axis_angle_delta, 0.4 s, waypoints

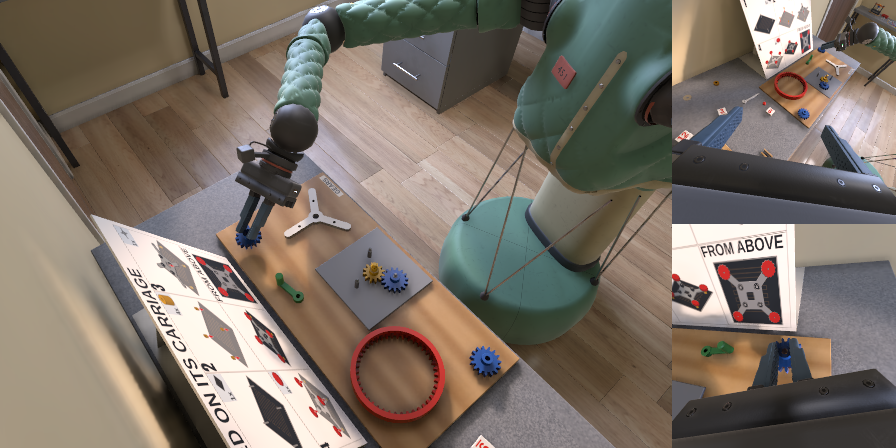R 890 37 54, 64 45 -62, 57 -82 0, 17. L 523 605 251, 62 -53 -57, -65 -76 0, 110. Camera 913 569 757, -21 -55 -81, -93 36 -1

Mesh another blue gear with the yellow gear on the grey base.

right position: -5.6 3.2 4.1; rotation: -0.19 0.03 0.98 0.5; gripper: 0.0
left position: -0.1 0.0 0.0; rotation: 0.61 -0.79 0.00 0.1
